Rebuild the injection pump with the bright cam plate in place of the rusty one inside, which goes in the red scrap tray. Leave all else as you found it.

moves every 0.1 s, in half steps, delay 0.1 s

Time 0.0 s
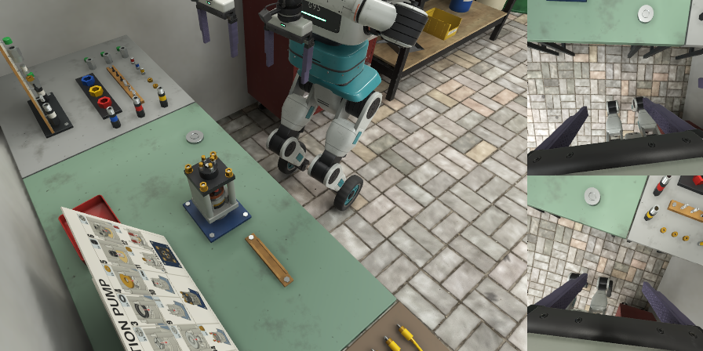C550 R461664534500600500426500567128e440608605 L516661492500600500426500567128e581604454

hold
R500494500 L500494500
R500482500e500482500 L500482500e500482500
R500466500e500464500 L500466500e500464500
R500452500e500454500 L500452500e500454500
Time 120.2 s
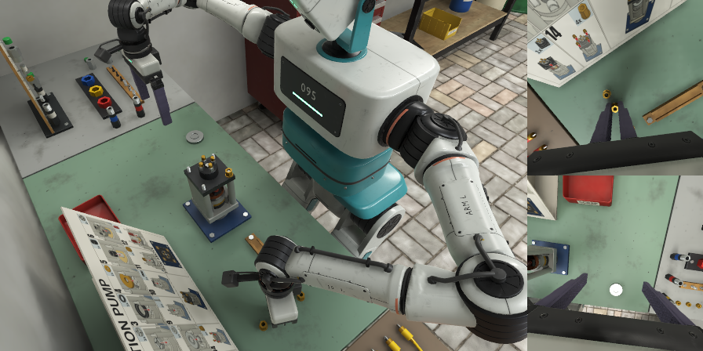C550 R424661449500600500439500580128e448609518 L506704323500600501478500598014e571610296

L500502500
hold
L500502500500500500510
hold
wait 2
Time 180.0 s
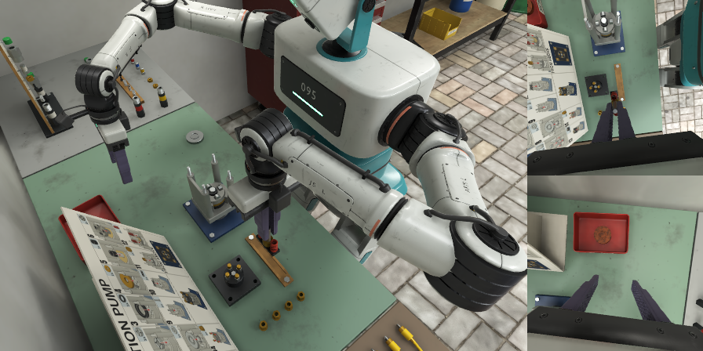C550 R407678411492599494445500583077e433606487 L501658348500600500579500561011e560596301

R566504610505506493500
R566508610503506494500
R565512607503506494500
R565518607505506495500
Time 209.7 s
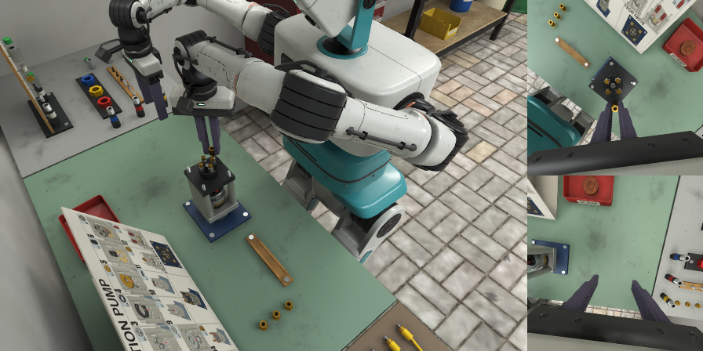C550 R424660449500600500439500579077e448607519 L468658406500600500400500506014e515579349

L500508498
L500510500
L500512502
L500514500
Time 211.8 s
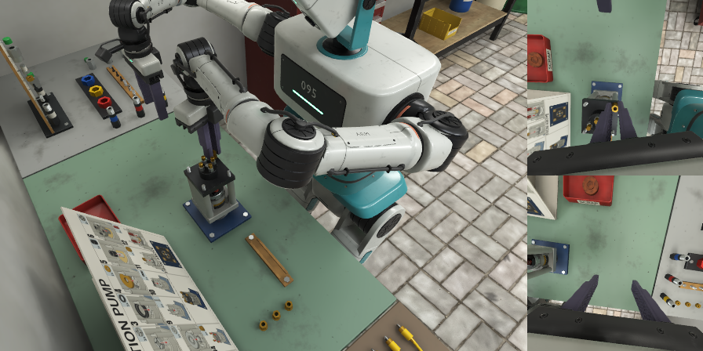C550 R424661449500600500439500579077e448608519 L468662406500600501572500570014e510595344

L501504494498618500500e496516497
L501504494498618502500
L499504494498618502500
L499504494498618500500e496516499
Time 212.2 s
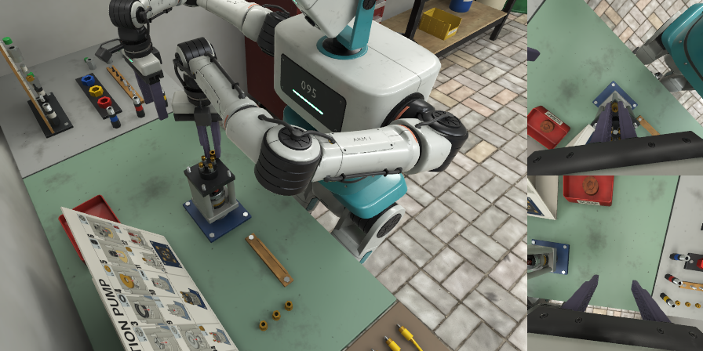C550 R424660449500600500439500579077e448608519 L468662407500600501599500490014e509599343

L499504494498616500500
L499504494500616502500
L499504494500618500500e498512498
L499504494498618500500
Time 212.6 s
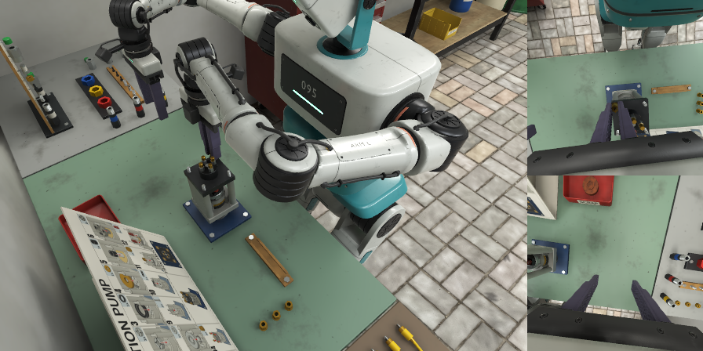C550 R424660449500600500439500579077e448608519 L468662406500600501556501417014e508603343

L497504496498618502500
L497504496500618502500
L497504496500608500500e501508496
L499504496498568500500
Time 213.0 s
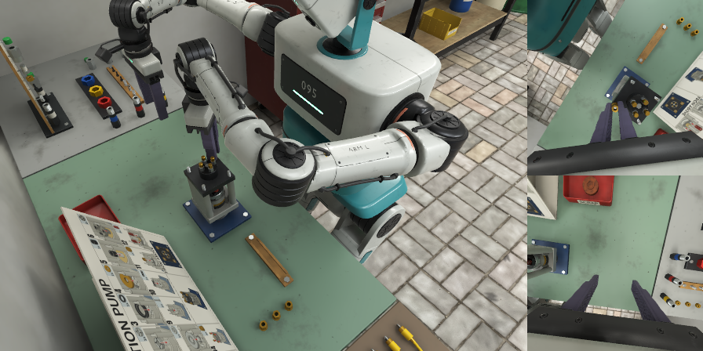C550 R424660449500600500439500579077e448608519 L468662406500600501473501404014e507606343

L499504496500526502500
hold
hold
L500500500500500500500
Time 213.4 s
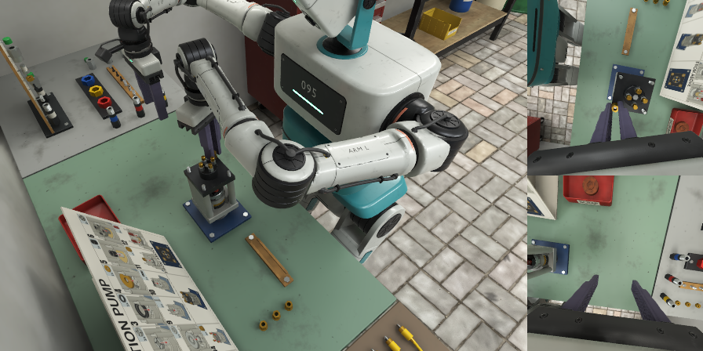C550 R424661449500600500439500579077e448607519 L468662406500600501445501417014e507606343

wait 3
L500500500500500500510
L500500500500500500509
hold
hold
L500500500500496500500
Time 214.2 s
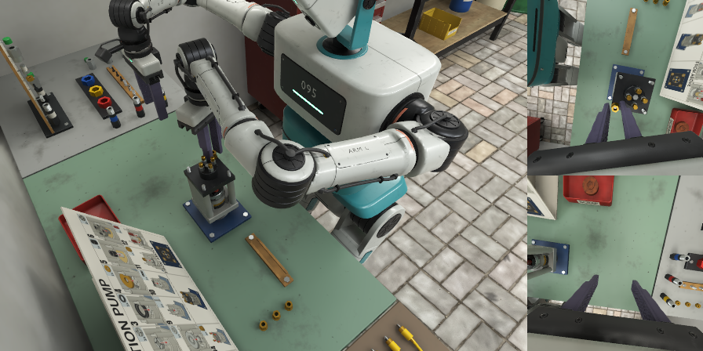C550 R424660449500600500439500579077e448607519 L468662406500600501445500417024e507606343

L498502498498460500500
L498502498498416500500
L498502498500392500500e502486500
L500502498500384500500
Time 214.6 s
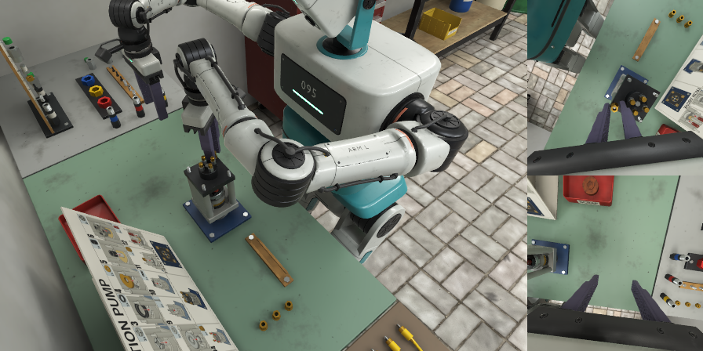C550 R424660449500600500439500579077e448607519 L468662406500600500483500401023e507606343

L500500500500382500500
L500500500500384500500
L500500500500384500500e504484499
L500500500500384500500
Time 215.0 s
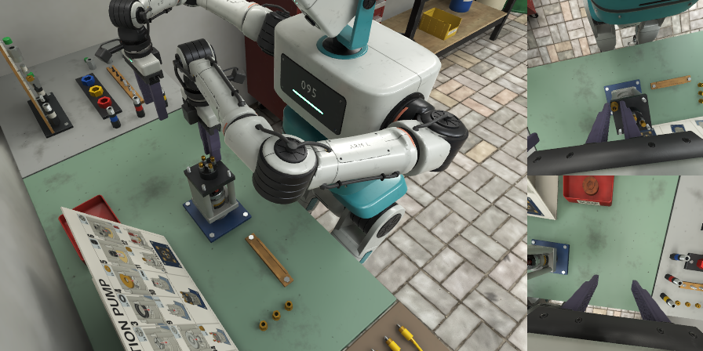C550 R424660449500600500439500579077e448607519 L468662406500600500565500424023e508603343

L500498500500384500500
L500500500500384500500e506480499
L500500500500384500500
L500498500500384500500
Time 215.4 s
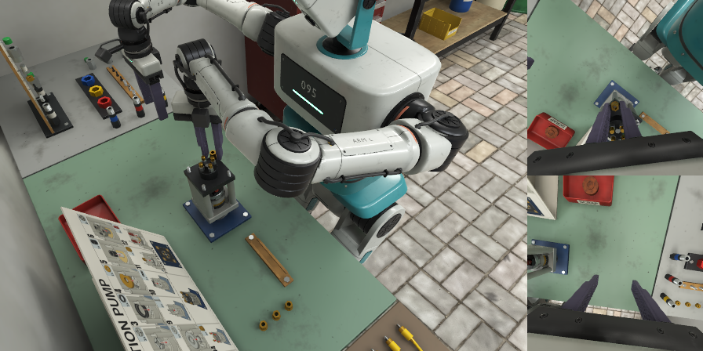C550 R424661449500600500439500579077e448607519 L468662406500600500600500501023e509599343

L500500500500384500500e503482504
L500500500500384500500
L500500500500384500500e506480503
L500500500500384500500
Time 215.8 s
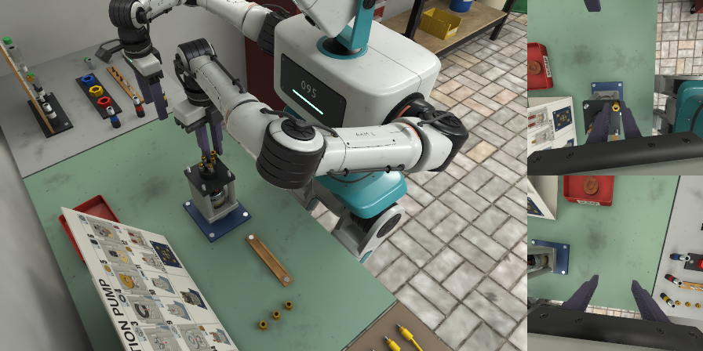C550 R424660449500600500439500579077e448607519 L468662406500600500564500577023e510595343

L500498500500384500500e507474505
L500500500502384500500
L500500500502384500500e509474505
L500500500500384500500
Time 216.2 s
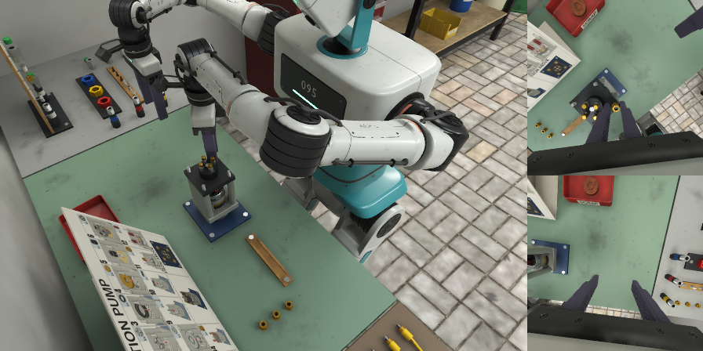C550 R424660449500600500439500579077e448607519 L468662406500600500482500598023e511590344

L500498500500384500500
L500498500500384500500e509472509
L500500500500384500500
L500500500500386500500e512470514
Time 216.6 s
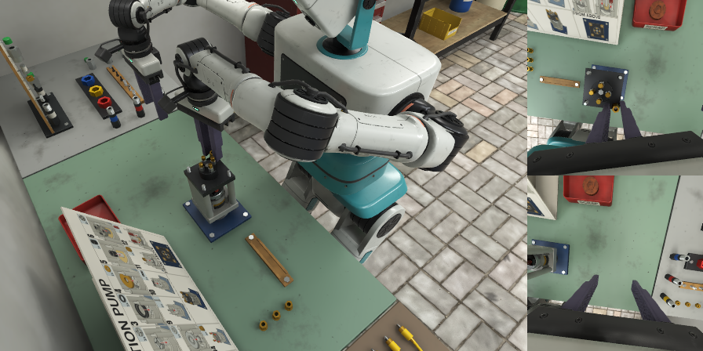C550 R424660449500600500439500579077e448607519 L468662406500600500413500549023e513585347

L502500500500422500500
hold
L500500500502496500500
hold
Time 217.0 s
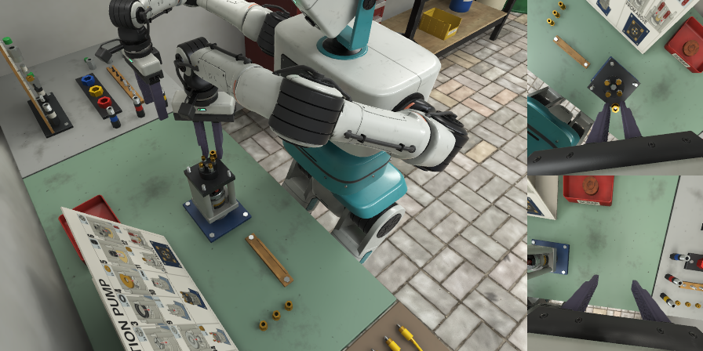C550 R424660449500600500439500579077e448608519 L468662406500600500400500506023e514580349

L500500500500500500477
hold
hold
hold
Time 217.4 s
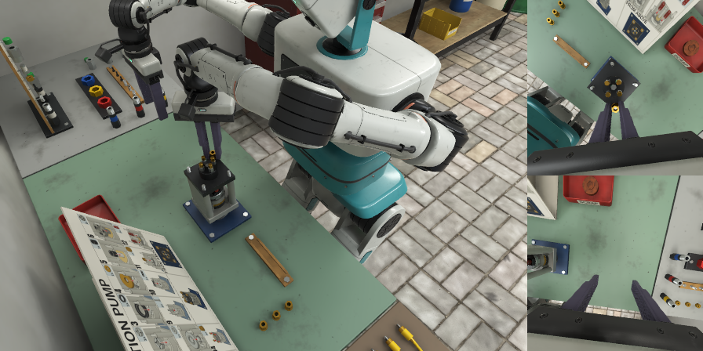C550 R424660449500600500439500579077e448608519 L468662406500600500400500506014e515580348

L500500500500504500500
L500500500500540500500
L500502500500586500500e491520489
L500502500500610500500
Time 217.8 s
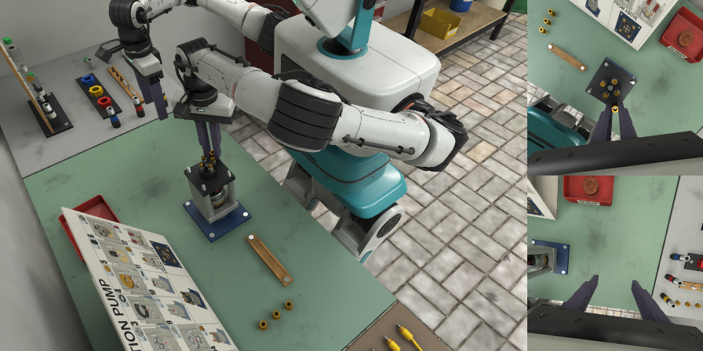C550 R424660449500600500439500579077e448608519 L468662406500600500404500527014e514582348

L502502500500614500500
L502502500500616500500e491528489
L502502498500616500500
L502502498500616500500
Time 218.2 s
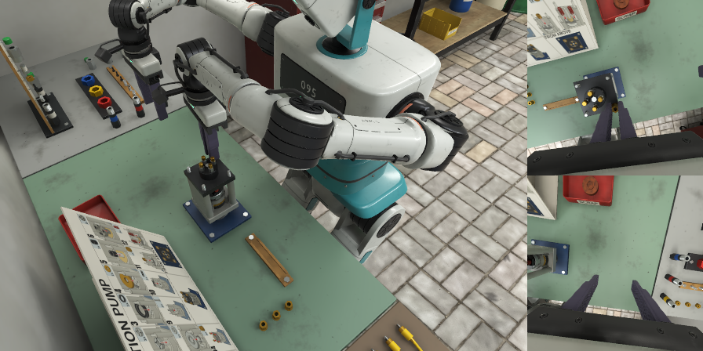C550 R424661449500600500439500579077e448607519 L467662406500600500458500591014e512587345

L504502497498616500500e493524493
L504502497498616500500
L505502495498616500500e495520495
L503502494498616498500
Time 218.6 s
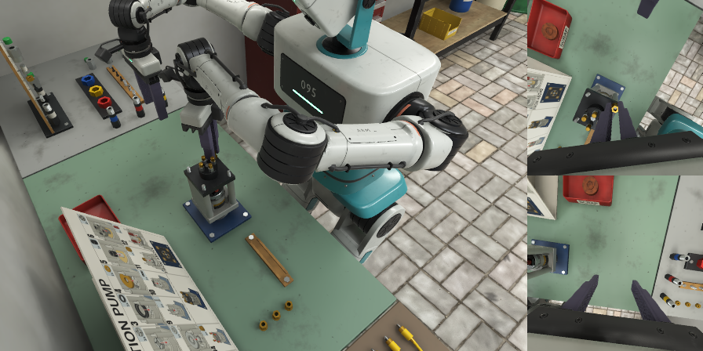C550 R424661449500600500439500579077e448607519 L467662407499600501542500591014e510593344

L503502494498616500500
L503502492498616500500e496516497
L501502492498616500500e498510498
L501502492498616500500
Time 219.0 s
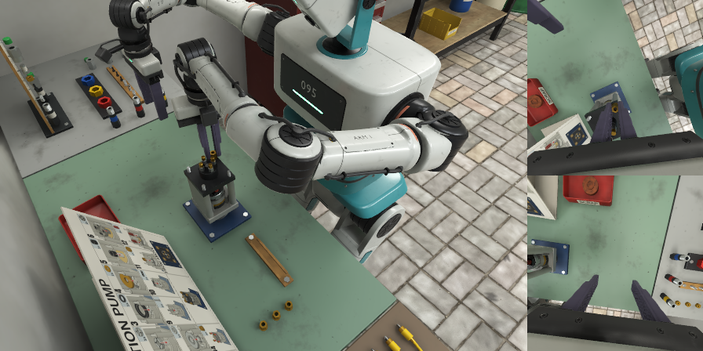C550 R424661449500600500439500579077e448607519 L468662407500600501597500526014e509598343

L501502492498616502500
L499502492498616502500
L499502492498616502500e498512498
L497502492498616502500e498508500
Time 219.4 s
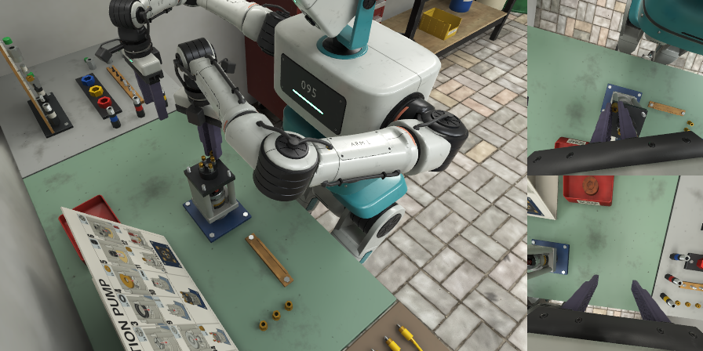C550 R424660449500600500439500579077e448607519 L468662407500600501582500443014e508602343

L497502492498616502500e498512498
L497502494500614502500e498512498
L495502493500614502500
L495502495500616502500
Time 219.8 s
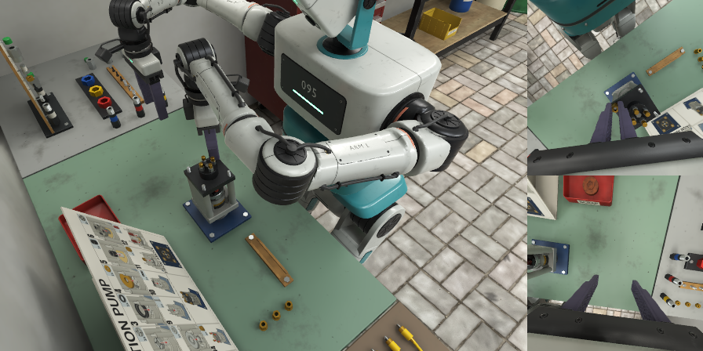C550 R424660449500600500439500579077e448607519 L468662406501600500509500400014e508604343

L495502495500612502500e498510500
L494500497500576502500
L496500497500532502500
hold
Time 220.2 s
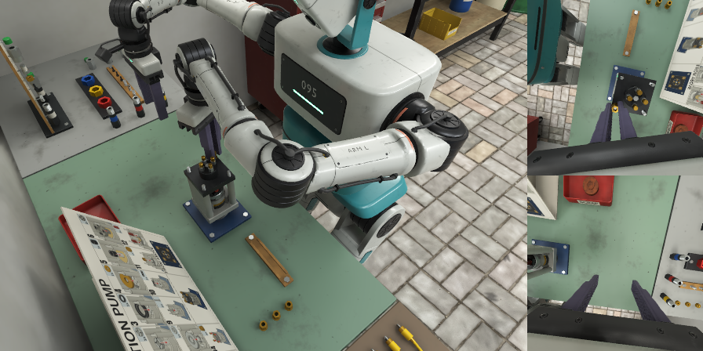C550 R424660449500600500439500579077e448607519 L468662406501600500445500416014e507606343

hold
L496500497500498502510
L496500497500498502509
hold
hold
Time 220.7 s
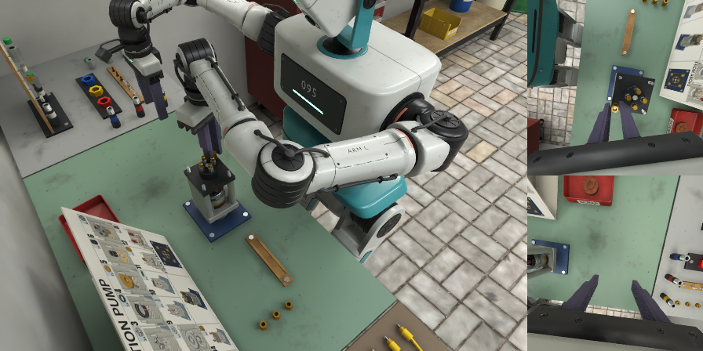C550 R424660449500600500439500579077e448607519 L468662406500600500444500417024e507607343

L498500500500496500500
L498500500500460500500
L500502500500414500500
L500500500500390500500e504486497
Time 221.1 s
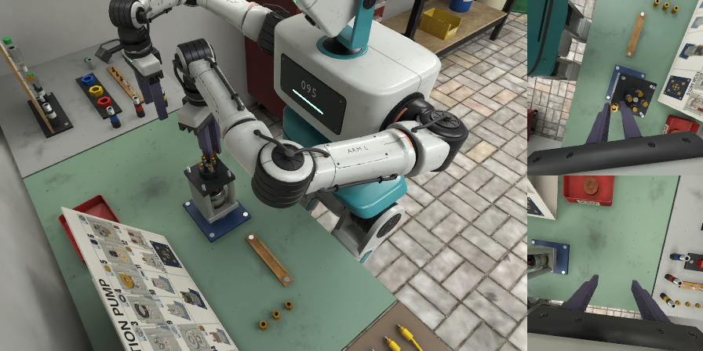C550 R424660449500600500439500579077e448607519 L468662406500600500463500407023e507606343

L500500500500384500500
L500500500500384500500
L500500500500384500500e504484499
L500500500500384500500
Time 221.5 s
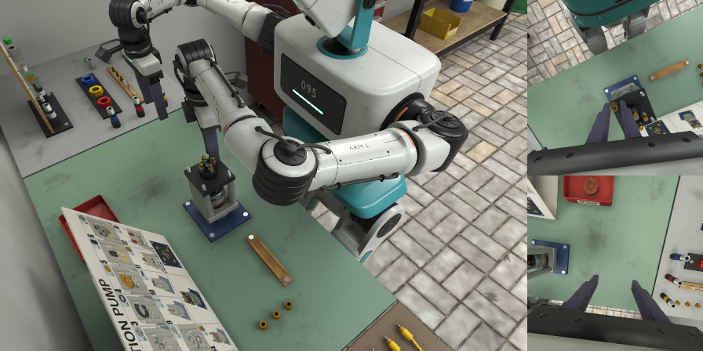C550 R424660449500600500439500579077e448607519 L468662406500600500547500412023e508604343

L500500500500384500500
L500500500500384500500
L500500500500384500500e504480503
L500500500500384500500
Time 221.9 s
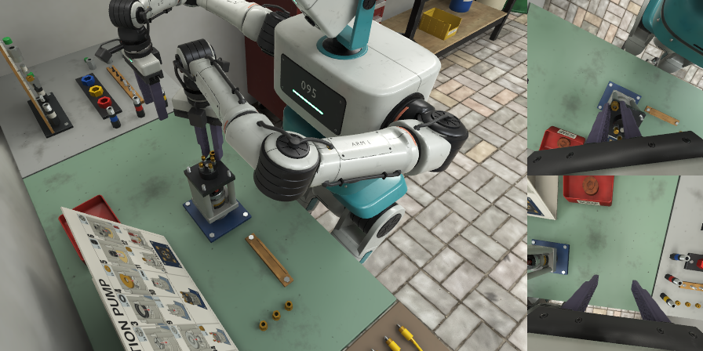C550 R424660449500600500439500579077e448607519 L468662406500600500598500479023e508601343

L500500500500384500500
L500500500500384500500e503480504
L500500500500384498500
L500498500500384500500
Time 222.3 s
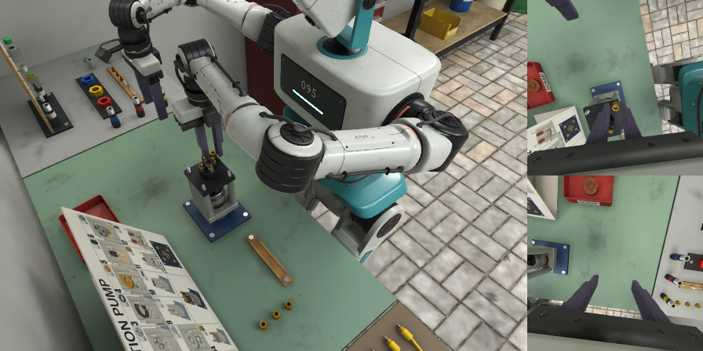C550 R424660449500600500439500579077e448607519 L468662406500600500579500561023e509597343

L500500500500384500500e508476503
L500500500500384500500
L500500500500384500500
L502500500502384500500e507476505
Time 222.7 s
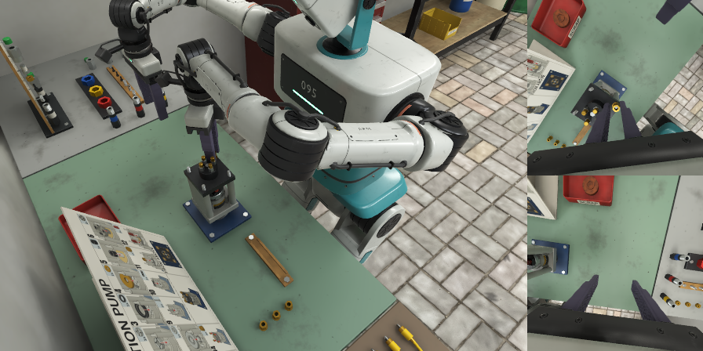C550 R424660449500600500439500579077e448607519 L468662406500600500504500600023e510592344

L500500500502384500500
L500500500500384500500e509472509
L500500500500384500500
L500500500500384500500e511470511
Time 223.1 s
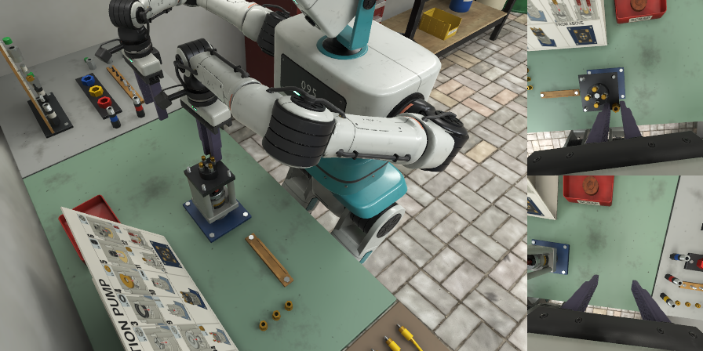C550 R424660449500600500439500579077e448607519 L468662406500600500426500567023e512587346

L500500500502386500500
L500498500500422500500
L500500500500470500500
hold
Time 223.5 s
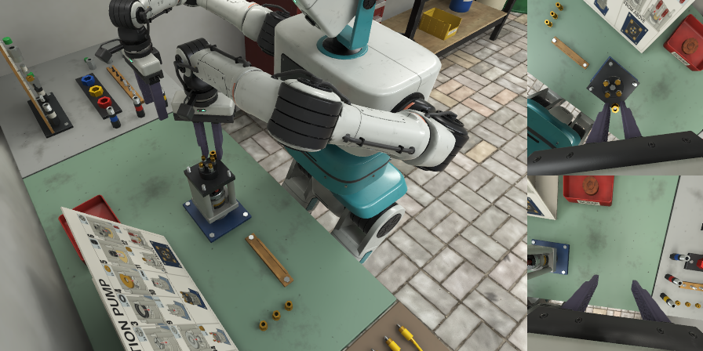C550 R424660449500600500439500579077e448607519 L468662406500600500400500506023e514581348

hold
L500500500500500500477
hold
hold
hold
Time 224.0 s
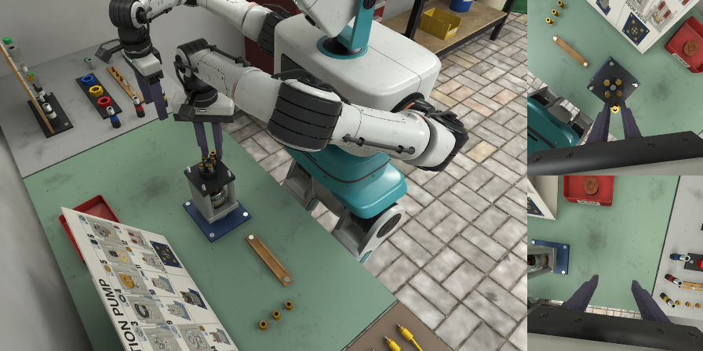C550 R424660449500600500439500579077e448607519 L468662406500600500400500506017e514581348

L500500500500504500500
L500500500500540500500
L500500500500586500500e493518491
L500500500500610500500
